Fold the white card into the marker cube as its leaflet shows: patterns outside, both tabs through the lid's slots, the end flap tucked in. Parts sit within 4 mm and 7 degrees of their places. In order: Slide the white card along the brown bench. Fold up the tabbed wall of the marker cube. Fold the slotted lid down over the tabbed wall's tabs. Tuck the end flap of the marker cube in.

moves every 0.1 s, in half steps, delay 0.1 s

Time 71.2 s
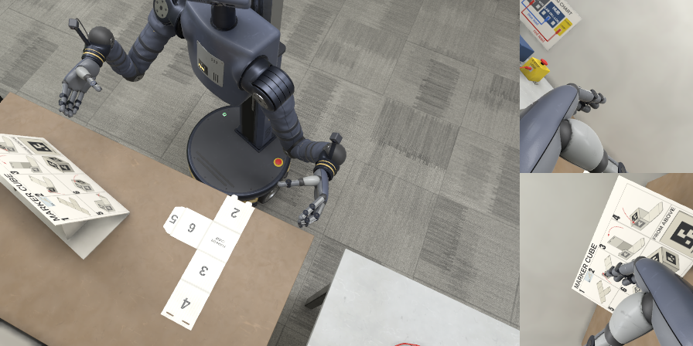C566 R384732409539488409414532459096t515488623i521606624m504606625r487607622l472604602e389805494 L531739339409490460459522588096t515512623i521394624m504394625r487393622l472396602e545817421

hold
R500496500 L500496500
R500484500e500484500 L500484500e500484500
R500468500e501468502 L500468500e498466501
R500454502e498456500 L500454502e500456500
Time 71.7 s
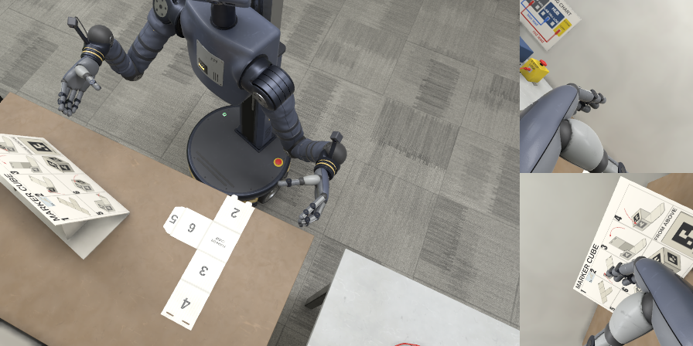C566 R384729409539488409414532459096t515488623i521606624m504606625r487607622l472604602e389803493 L531737339409490460459522588096t515512623i521394624m504394625r487393622l472396602e546816421

R500446502e491450494 L500446502e510454494
R500452500e493454494 L500452500e507456496
R500458498e499458498 L500458498e502460499
R500462500e502462500 L500462500e498460501
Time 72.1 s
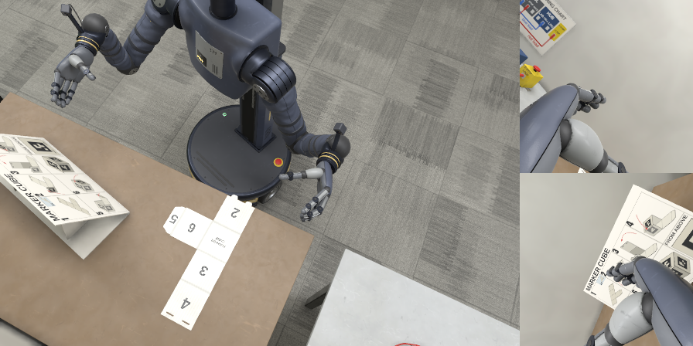C566 R384718409539488409414532459096t515488623i521606624m504606625r487607622l472604602e388793493 L531726339409490460459522588096t515512623i521394624m504394625r487393622l472396602e547806420

R500462500e501462502 L500462500e498460501
R500460500e501460502 L500462500e498460501
R500460500e501460502 L500460500e498460501
R500468500e507466506 L500466500e492462506
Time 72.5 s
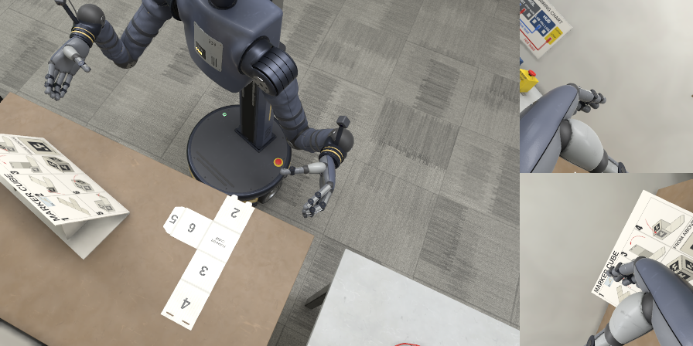C566 R384709409539488409414532459096t515488623i521606624m504606625r487607622l472604602e388784493 L531717339409490460459522588096t515512623i521394624m504394625r487393622l472396602e547797420

R500482502e510478509 L500480500e490474508
R500494502
hold
L500500500
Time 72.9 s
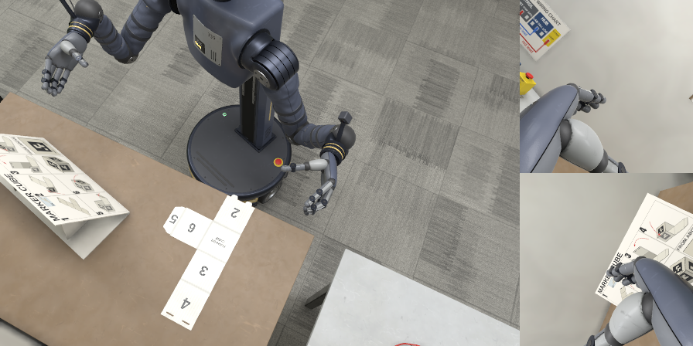C566 R384706409539488409414532459096t515488623i521606624m504606625r487607622l472604602e390779494 L531714340409490460459522588096t515512623i521394624m504394625r487393622l472396602e545791421

hold
hold
B497500499
B488500495
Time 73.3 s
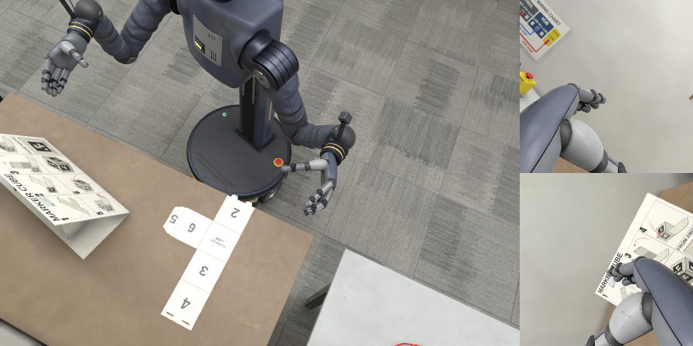C566 R384706409539488409414532459096t515488623i521606624m504606625r487607622l472604602e389779494 L531714340409490460459522588096t515512623i521394624m504394625r487393622l472396602e545792421

B476500489
B463501483
B453501478
L503498505 B445501476
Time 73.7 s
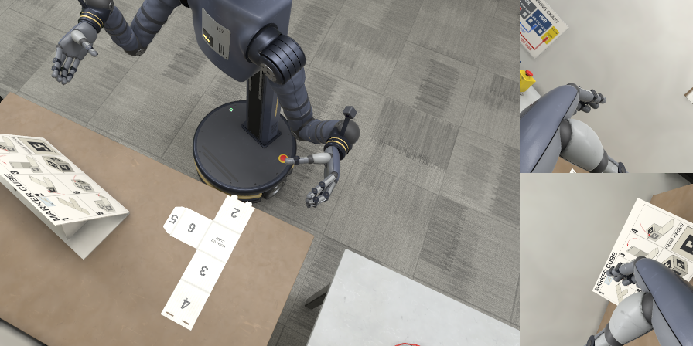C566 R390706422535488407413532463096t515488623i521606624m504606625r487607622l472604602e397779504 L534714346407490464462522590096t515512623i521394624m504394625r487393622l472396602e550792426

B440501474
B438502472
B438502472
B441502474
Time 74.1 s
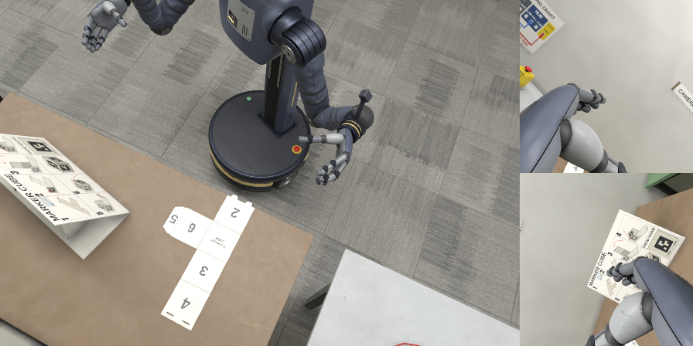C566 R405706449527488405410532470096t515488623i521606624m504606625r487607622l472604602e418779529 L542714362405490472470522593096t515512623i521394624m504394625r487393622l472396602e564792439

B447501478
B456501482
B467501486
B479500490
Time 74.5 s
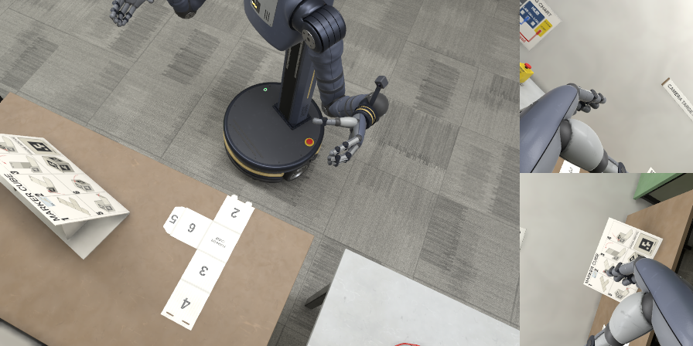C566 R420706470521488403408532476096t515488623i521606624m504606625r487607622l472604602e438779550 L550713374403490478476522594096t515512623i521394624m504394625r487393622l472396602e578792450

B491500498
B498500505
B500500516
B499500528
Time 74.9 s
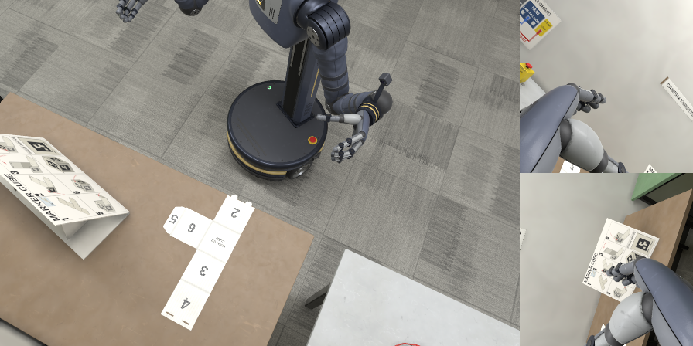C566 R422706472521488403408532476096t515488623i521606624m504606625r487607622l472604602e443779554 L553714376403490478476522594096t515512623i521394624m504394625r487393622l472396602e582792453

R504498499 L506498501 B498500539
L508498502 B497500549
B496500557
B496500565
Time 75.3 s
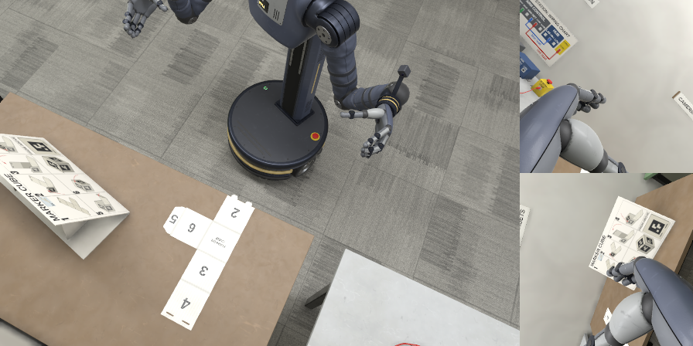C566 R431706457534488407412532464096t515488623i521606624m504606625r487607622l472604602e441779544 L573713380407490465464522591096t515512623i521394624m504394625r487393622l472396602e590791459

B495500571
R502498500 L502500500 B495500575
B495500576
B495500577
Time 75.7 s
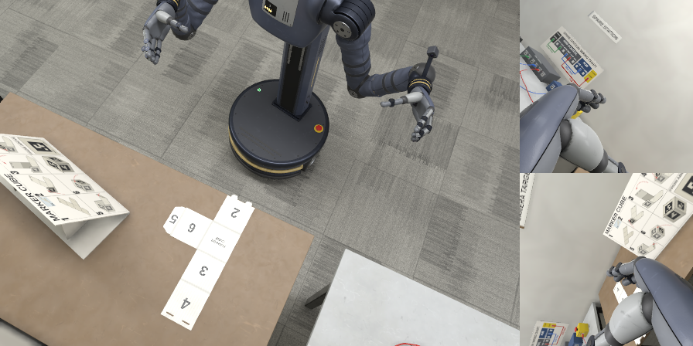C566 R449706436553488416422532446096t515488623i521606624m504606625r487607622l472604602e440779524 L605714391416490446445522581096t515512623i521394624m504394625r487393622l472396602e604791472

B495500576
R500500500 L500500502 B495500573
B495500568
B496500562
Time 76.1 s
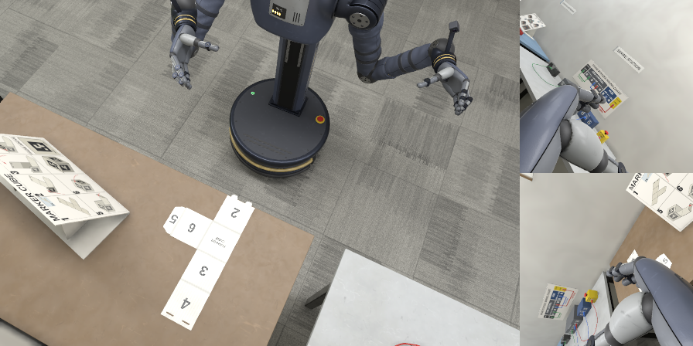C566 R472706419571488430436532430096t515488623i521606624m504606625r487607622l472604602e443779502 L634714411431490429429522566096t515512623i521394624m504394625r487393622l472396602e615791490

B497500554
B497500544
R498500501 L497500497 B497500533
B498500522
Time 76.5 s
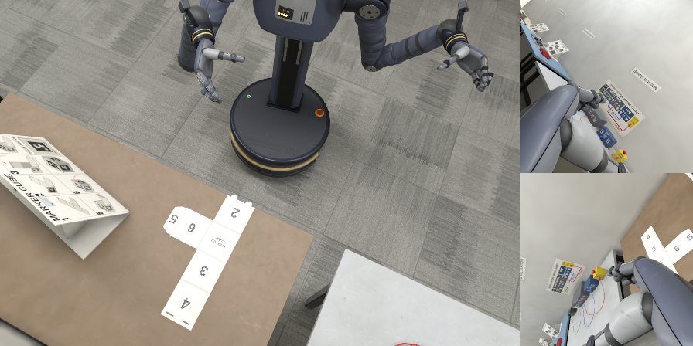C566 R489706411580488442448532421096t515488623i521606624m504606625r487607622l472604602e449779487 L651714427443490419419522554096t515512623i521394624m504394625r487393622l472396602e620791504

R496500501 B499500510
L499498498 B504500502
B514500498
B527500497
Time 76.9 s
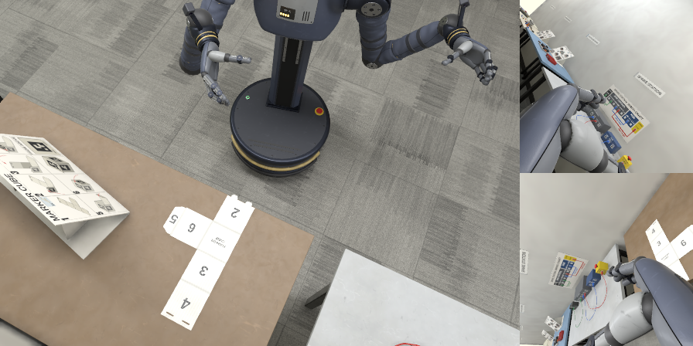C566 R492706409582488444450532419096t515488623i521606624m504606625r487607622l472604602e450779483 L653713430445490417417522552096t515512623i521394624m504394625r487393622l472396602e621791507

B538500495
B548500494
L497502495 B556500494
B561500495
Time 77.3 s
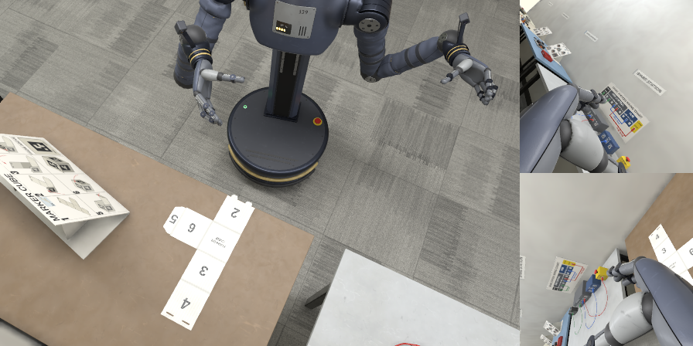C566 R487706392582488444449532420096t515488623i521606624m504606625r487607622l472604602e447779468 L649713411444490418418522553096t515512623i521394624m504394625r487393622l472396602e618791491

B563500495
B562499495
B559499495
B554500497
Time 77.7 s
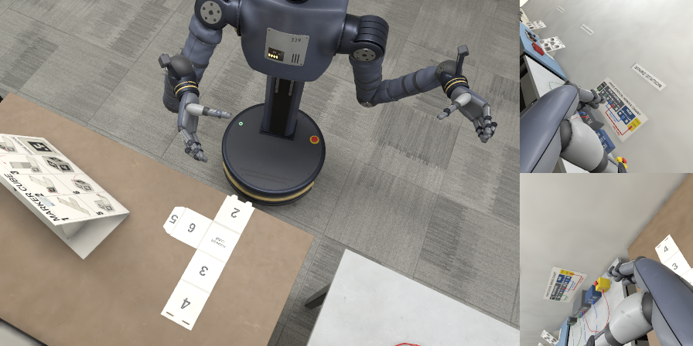C566 R480706365581488442448532421096t515488623i521606624m504606625r487607622l472604602e441779443 L641714382443490419419522554096t515512623i521394624m504394625r487393622l472396602e611792463

B547500499
B536500498
B524500498
B512500499
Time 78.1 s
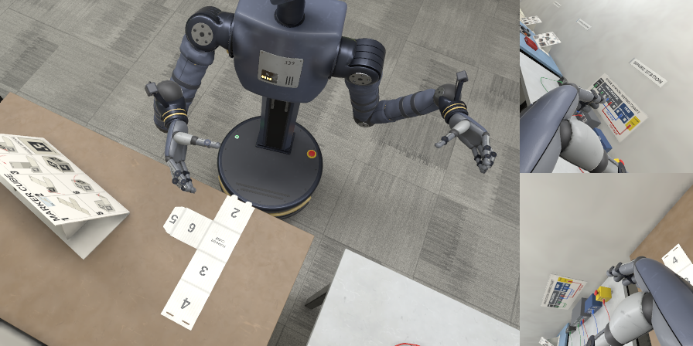C566 R475706347580488442448532421096t515488623i521606624m504606625r487607622l472604602e436779424 L636714363442490419419522555096t515512623i521394624m504394625r487393622l472396602e607792442

hold
hold
hold
hold
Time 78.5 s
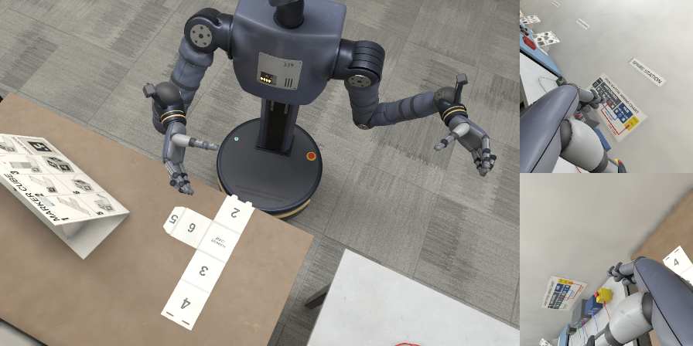C566 R474706347580488442447532421096t515488623i521606624m504606625r487607622l472604602e435779421 L636714362442490419419522555096t515512623i521394624m504394625r487393622l472396602e606792439

hold
hold
hold
hold
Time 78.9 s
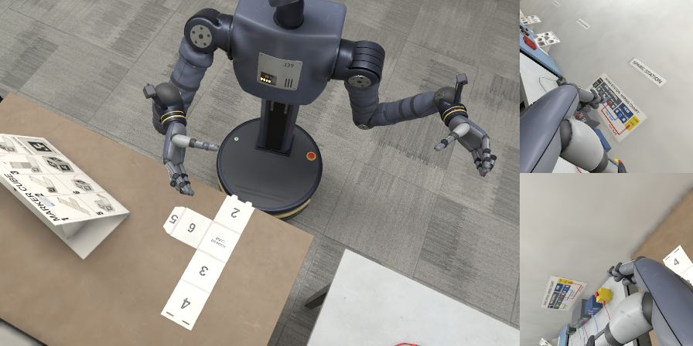C566 R474706346580488442448532421096t515488623i521606624m504606625r487607622l472604602e435779421 L636714362442490419419522555096t515512623i521394624m504394625r487393622l472396602e606792439

hold
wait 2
Li501500500r500513502l500503502
Li502500500m501500500r501546492l502524507
Li502500500m502500500r502560468l506556494
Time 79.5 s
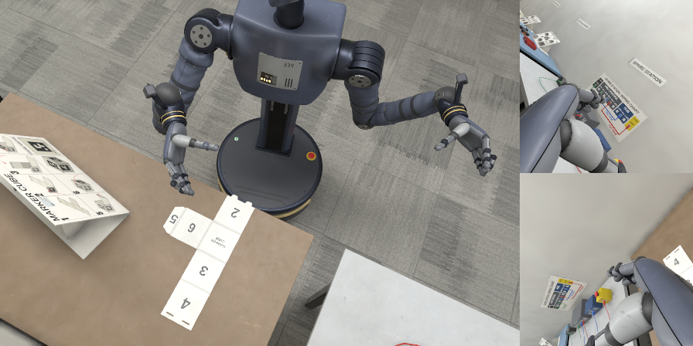C566 R474706346580488442448532421096t515488623i521606624m504606625r487607622l472604602e435779421 L636714362442490419419522555096t515512623i521394624m504394625r487397622l472396603e606792439

Lr502547450l507560465
Lr502519457l504535454
Lr501504477l501507468
Lr500500492l500499487
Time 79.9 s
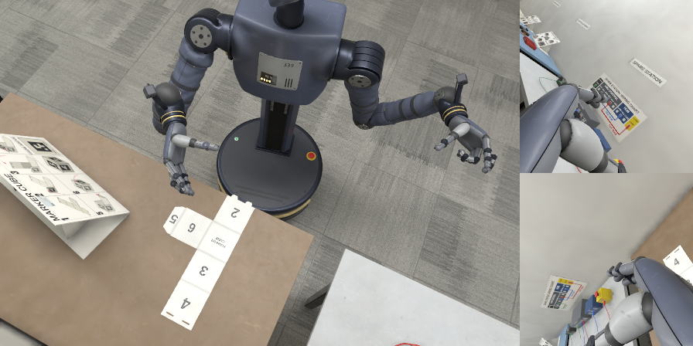C566 R474706346580488442448532421096t515488623i521606624m504606625r487607622l472604602e435779421 L636714362442490419419522555096t515512623i523394624m506394625r490460575l479463574e606792439

hold
Rm500497500 Lr500500499l501500498
Ri498500500m500480498r500487501l500497502 Lr500500499l501500498
Ri496500500m500453483r500460494l502476507
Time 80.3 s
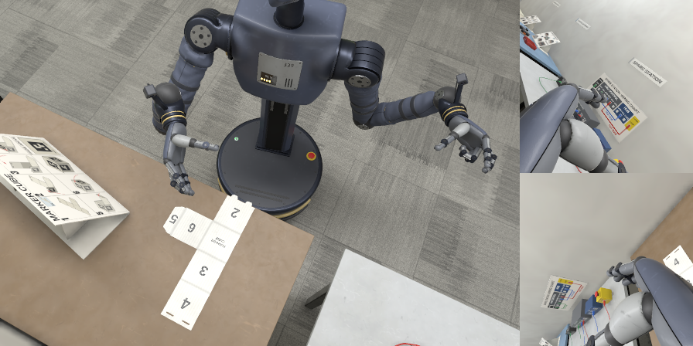C566 R474706346580488442448532421096t515488623i521606624m504606625r487607622l472604602e435779421 L636714362442490419419522555096t515512623i523394624m506394625r490460567l479461561e606792439

Ri495500500m502445459r502440468l506444494 Ll500500499
Rm503463455r503451451l507440465
Ri498500500m502486469r503478455l504465454
Rl501493468
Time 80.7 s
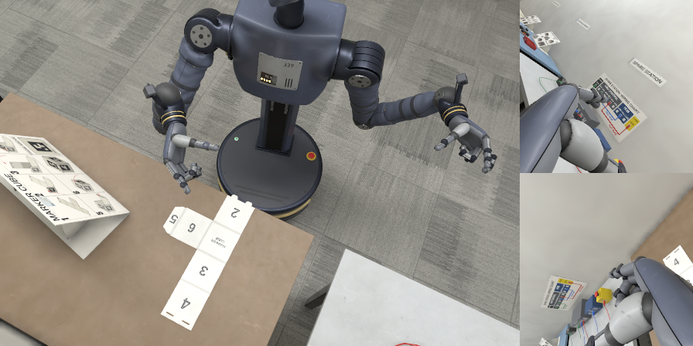C566 R474706346580488442448532421072t515488623i516604624m506546587r489544591l478546594e435779421 L636714362442490419419522555096t515512623i523394624m506394625r490460566l479461560e606792439

Rl500501487
Rm500500499r500500497
Rl501500497
R506498501500498498500
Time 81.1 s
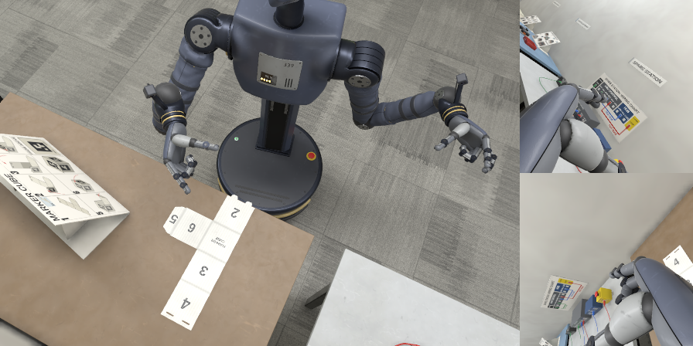C566 R474706346580488442448532421071t515488623i515606624m506543575r490540567l478539561e435779421 L636714362442490419419522555096t515512623i523394624m506394625r490460566l479461560e606792439

R512494503499494494500e498498500
R518490502498488491500e496498499
R523486505499484487500e494496499
R531482507498480483500e495496497
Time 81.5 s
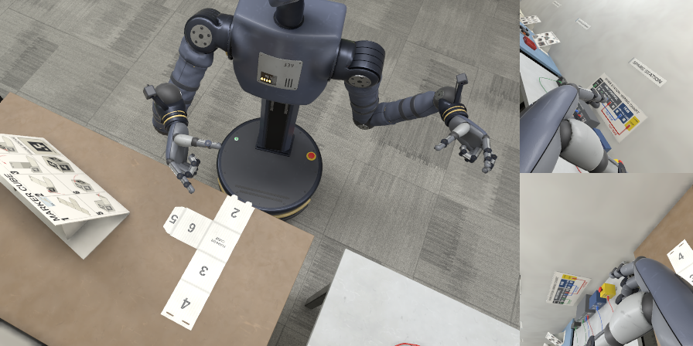C566 R477705347582484446453533418072t515488623i515606624m506543575r490540566l479539560e435779421 L636714362442490419419522555096t515512623i523394624m506394625r490460566l479461560e606792439

R537480510499476479500e494496499
R538476513500474475500e493494496
R539470517500470471500e493492496
R540468522503466468500e491492496
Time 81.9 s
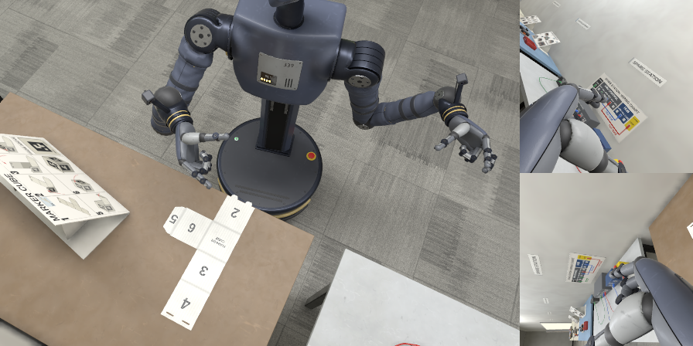C566 R484699349587471460473538412072t515488623i515606624m506543575r490540566l479539560e433777420 L636714362442490419419522555096t515512623i523394624m506394625r490460566l479461560e606792439

R538464523507464463500e491490496
R531460524510460457500e489490495
R527456525513458454500e489490495
R517454522518458451500e487490495
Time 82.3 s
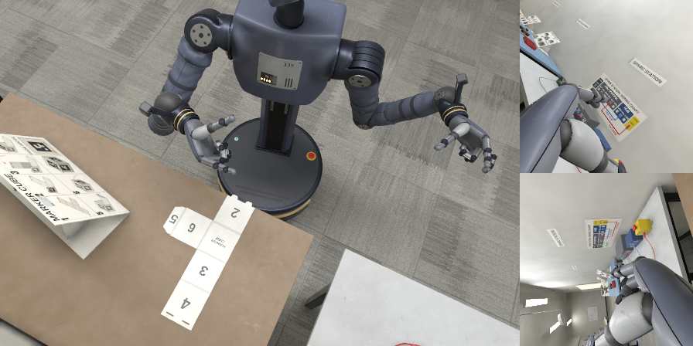C566 R493691355583447482510545411072t515488623i515606624m506543575r490540566l479539560e431775419 L636714362442490419419522555096t515512623i523394624m506394625r490460566l479461560e606792439

R508452518523456446500e487488495
R497450512528454443500e487488495
R487452503532454440500e487488495
R476456490537456437500e487488495
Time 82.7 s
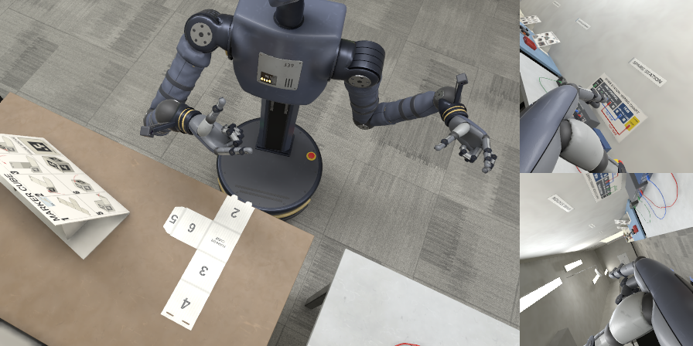C566 R494679359559419495556545430072t515488623i515606624m506543575r490540566l479539560e429773418 L636714362442490419419522555096t515512623i523394624m506394625r490460566l479461560e606792439

R465462475544456434500e487486495
R458470461550456434500e487486495
R451482446555458431500e487486495
R448498431559460430500e487486495
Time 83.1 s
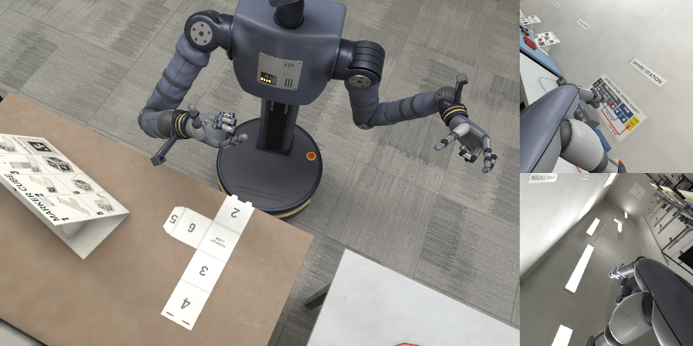C566 R485669354517404478591524467072t515488623i515606624m506543575r490540566l479539560e425769416 L636714362442490419419522555096t515512623i523394624m506394625r490460566l479461560e606792439

R448516416563464430500
R450536406567466431500
R455556403571470430500e486484497
R458576404575474431500e484482496
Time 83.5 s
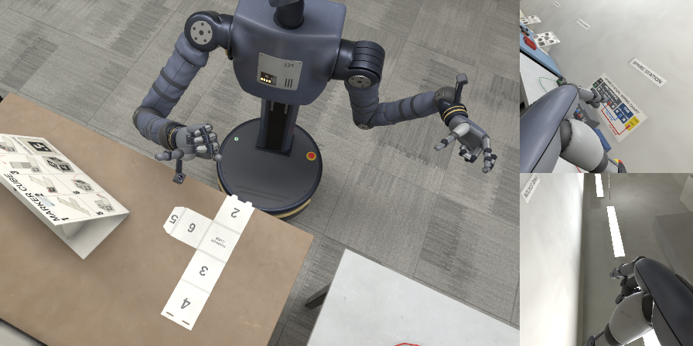C566 R472673334481426435598479496072t515488623i515606624m506543575r490540566l479539560e422766415 L636714362442490419419522555096t515512623i523394624m506394625r490460566l479461560e606792439

R466596408577478434500
R472614416578484436500
R481628430580488438500
R487636448579492442500
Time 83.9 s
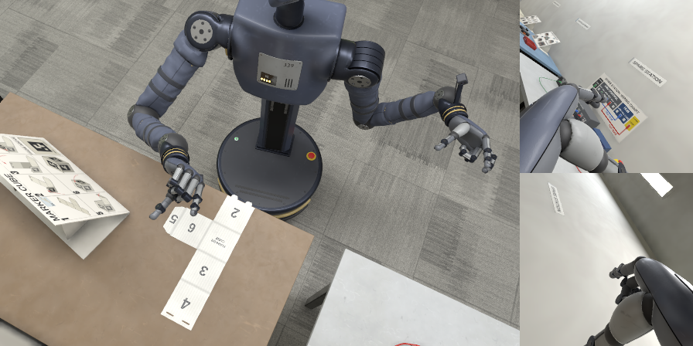C566 R464696313471488405576437485072t515488623i515606624m506543575r490540566l479539560e419762414 L636714362442490419419522555096t515512623i523394624m506394625r490460566l479461560e606792439

R494640466580494447500e484480498
R498642483580498449500e482476498
R504640501581504451500e486478497
R508638518583508453500e491482494
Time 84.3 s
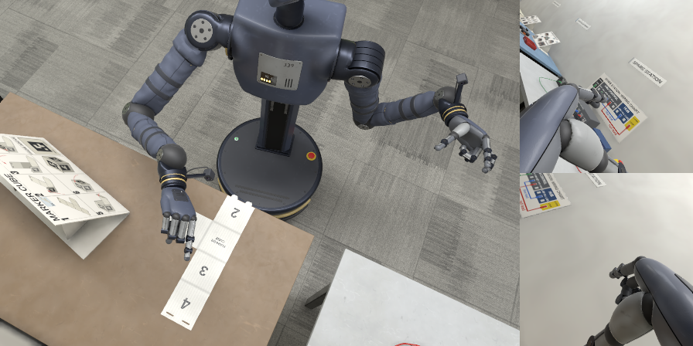C566 R462730305484553417547430446072t515488623i515606624m506543575r490540566l479539560e416759414 L636714362442490419419522555096t515512623i523394624m506394625r490460566l479461560e606792439

R515630532581514453500e496486489
R523608534574524455500e506490481
R526580529561532465500e518494473
R527556518545534473500e525498471
